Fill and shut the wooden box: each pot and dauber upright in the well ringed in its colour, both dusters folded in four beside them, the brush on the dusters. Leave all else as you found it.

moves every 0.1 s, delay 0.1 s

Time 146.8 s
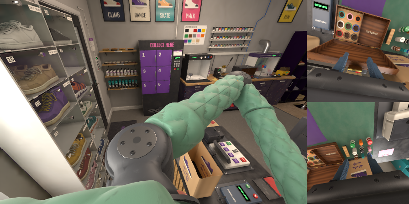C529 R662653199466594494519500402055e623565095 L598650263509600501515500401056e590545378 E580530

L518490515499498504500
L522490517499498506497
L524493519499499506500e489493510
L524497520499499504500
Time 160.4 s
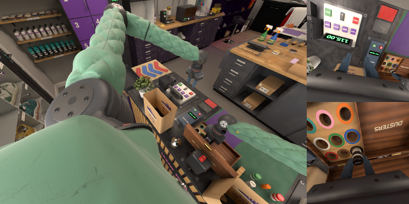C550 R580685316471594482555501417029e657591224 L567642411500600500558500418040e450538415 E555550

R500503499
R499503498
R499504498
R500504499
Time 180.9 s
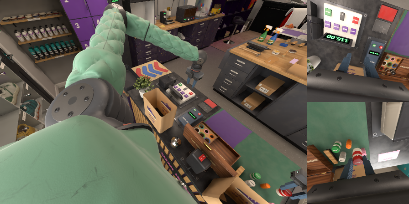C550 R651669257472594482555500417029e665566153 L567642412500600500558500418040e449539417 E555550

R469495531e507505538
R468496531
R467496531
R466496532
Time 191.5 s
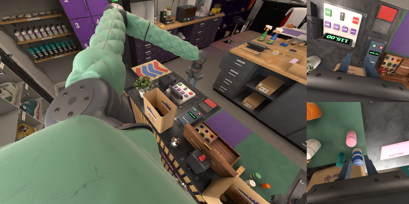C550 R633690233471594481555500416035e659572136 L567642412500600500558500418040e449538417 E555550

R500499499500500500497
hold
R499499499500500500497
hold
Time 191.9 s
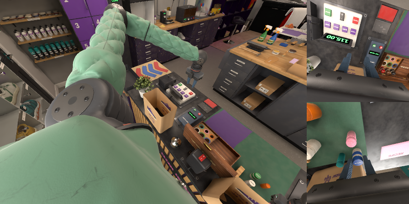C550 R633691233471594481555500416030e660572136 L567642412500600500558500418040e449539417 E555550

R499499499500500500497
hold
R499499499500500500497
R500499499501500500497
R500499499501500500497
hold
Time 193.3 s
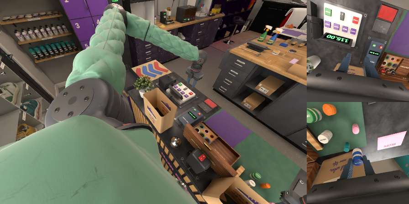C549 R630670240472594481555499416029e661564137 L567642412500600500558500418040e450539417 E555550

R483489539e514503544
R483494539e513504546
R483495540
R483496541
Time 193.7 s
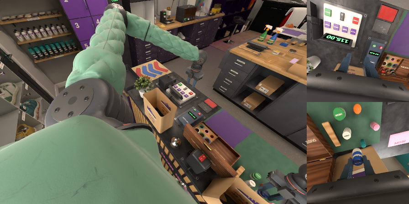C550 R623667257472594480555499417029e666565154 L567642412500600500558500418040e449538416 E555550

R482497541
R482497542e506507551
R482497542e504506552
R482498540e502507548
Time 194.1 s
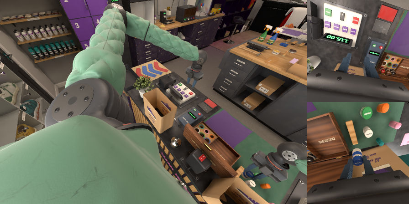C550 R615666276472594480555499417029e669568175 L567642411500600500558500418040e449538416 E555550

R480499540e499511549
R479500539e497510550
R478500539e496509548
R478500539e494510548
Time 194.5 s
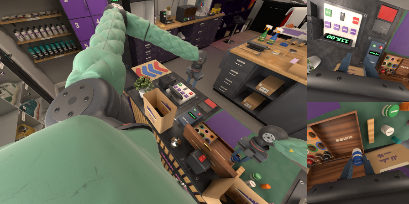C550 R606667294472594480555499417029e668571195 L567642411500600500558500418040e449538416 E555550

R479501538e492510547
R479501537
R479502538
R481505537
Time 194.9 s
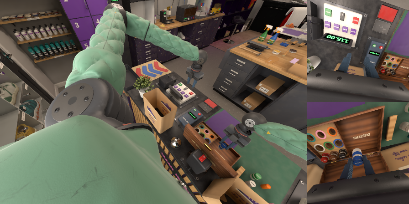C550 R597668311472594480555499417029e664575213 L567642411500600500558500418040e449538415 E555550

R481511536
R486521527
R491529516
R497528506501500500500
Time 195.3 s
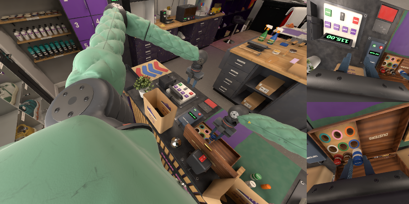C550 R591677323472594480555499417029e659582226 L567642410500600500558500418040e450538415 E555550

R499523500
R500511498
hold
hold
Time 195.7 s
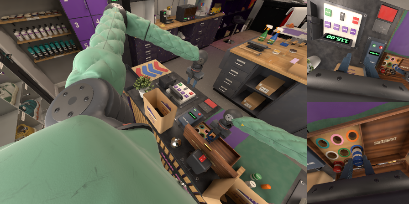C550 R591683324472594481555499417029e657586227 L567642410500600500558500418040e449538415 E555550

hold
hold
hold
hold
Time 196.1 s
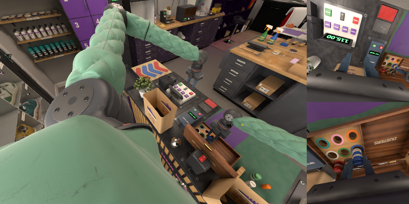C550 R591683324472594481555499417029e657586227 L567642411500600500558500418040e450538415 E555550

R500499498
R500501498
R500503498
R500503499
R500503499e497502506
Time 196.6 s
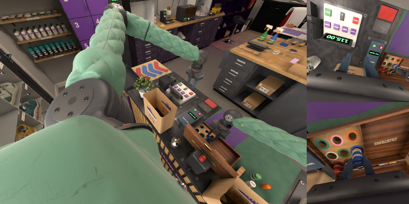C550 R591684324472594481555499417029e657586227 L567642411500600500558500418040e449538415 E555550

R500504499
R500504499
R500504498
R500503498
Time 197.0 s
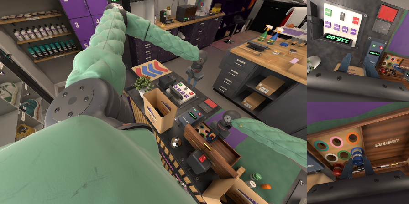C550 R591687324472594481555499417029e657587228 L567642411500600500558500418040e450538415 E555550

R500503498
R499502498
hold
R499499499
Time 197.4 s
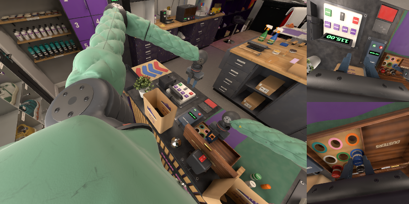C550 R591688324472594481555499417029e656588228 L567642411500600500558500418040e449538415 E555550

R500499499
hold
R500499498500500500507
hold
hold
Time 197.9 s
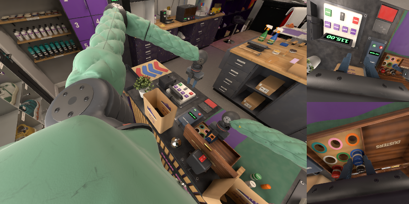C550 R591689324472594481555499417036e656588228 L567642411500600500558500418040e450538415 E555550

hold
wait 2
R499487499
R501475498501500500508
R514472488
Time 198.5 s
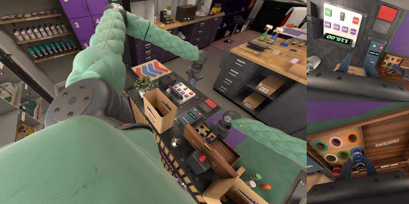C550 R591684324472594481555500417037e658585227 L567642410500600500558500418040e449538415 E555550

R527475476
R533485469
R533494468
R534499467
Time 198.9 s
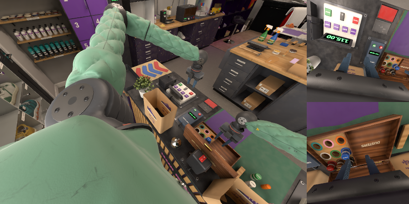C550 R605677312472594482555500417044e664579212 L567642410500600500558500418040e450538415 E555550

R533500468e507494471
R534500466e506494471
R534499465e506494466
R535499464e504497467
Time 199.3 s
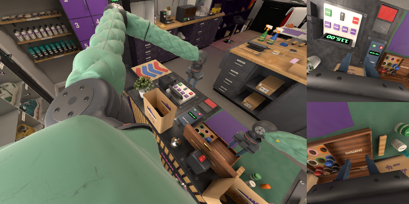C550 R620677298472594482555500417044e667576195 L567642411500600500558500418040e449538415 E555550

R533499464e503495469
R533500463
R532501464
R529505466
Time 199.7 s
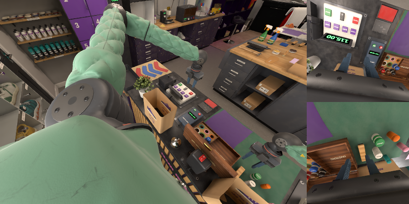C550 R634678284472594482555500417044e668573179 L567642411500600500558500418040e449538416 E555550

R527509467
R520512473
R513511482
R506506491
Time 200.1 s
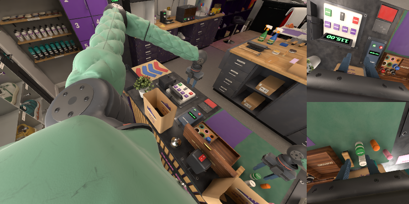C550 R643683273471594481555500417044e667574170 L567642411500600500558500418040e449538416 E555550

hold
R500499499
hold
hold
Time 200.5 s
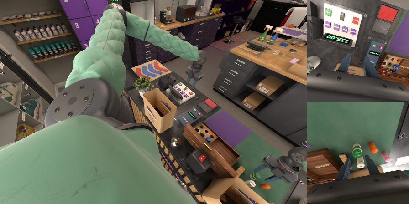C550 R644683272472594481555500417044e667574169 L567642411500600500558500418040e449538416 E555550

hold
R500503498
R500507498
R499511499
R499513499e500507513
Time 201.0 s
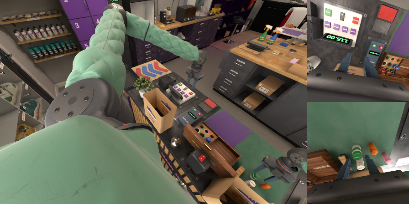C550 R644687272472594481555500417044e667576170 L567642411500600500558500418040e449538416 E555550

R500511498e500505511
R500506499e499507508
R499503498e499507507
hold
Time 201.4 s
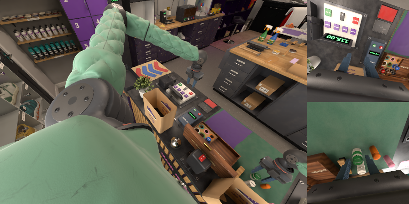C550 R644691272472594481555500417044e667577171 L567642411500600500558500418040e449538416 E555550

hold
hold
R500499499500500500497
hold
R499499499500500500497
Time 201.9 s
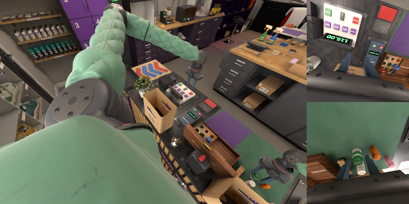C550 R644691272472594481555500417041e667577171 L567642411500600500558500418040e449538416 E555550

hold
R500499498500500500497
hold
R500499499500500500497
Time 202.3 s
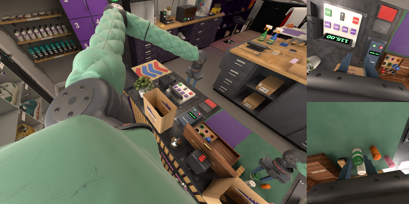C550 R644691272472594481555500417035e667577171 L567642411500600500558500418040e449538416 E555550

hold
R499498499500500500497
hold
R500499498501500500497
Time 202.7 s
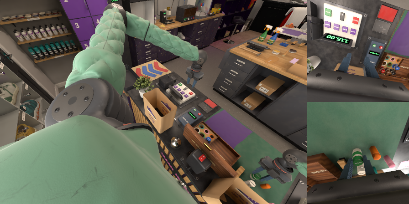C550 R644690272471594481555500417030e667577171 L567642411500600500558500418040e449538416 E555550

R500499498
R499499498500500500497
R499499499500500500497
R500499499500500500497
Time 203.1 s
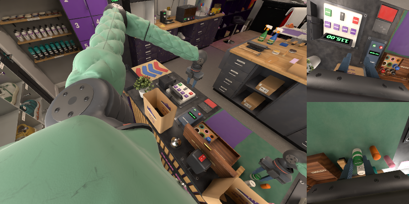C550 R644691272471594481555500417029e667577171 L567642411500600500558500418040e449538416 E555550

hold
R500499499500500500497
R500496499
R500485498
R499472498
